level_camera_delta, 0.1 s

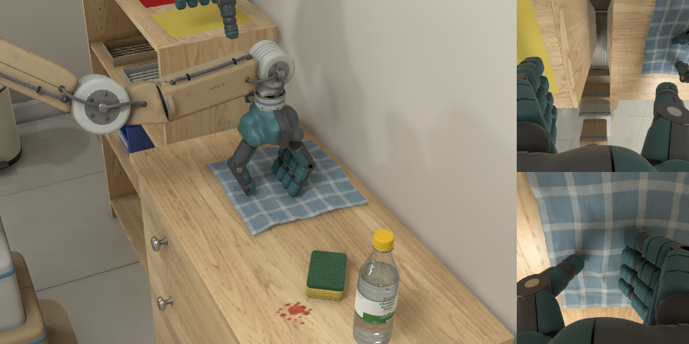R 22 911 1283, -1 100 -1, 92 1 39, 56, tips 0 -42 180, 43 39 183, 14 39 183, -14 39 183, -43 39 183. L -95 652 1548, 0 100 0, 43 0 -91, 156, tips 0 97 180, 43 -93 183, 14 -93 183, -14 -93 183, -43 -93 183. Camera 940, 0 57 82, 100 0 0

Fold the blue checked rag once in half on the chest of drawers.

R499504499500500500499t500501500i500500500m500500500r500500500l500500500 L500500500
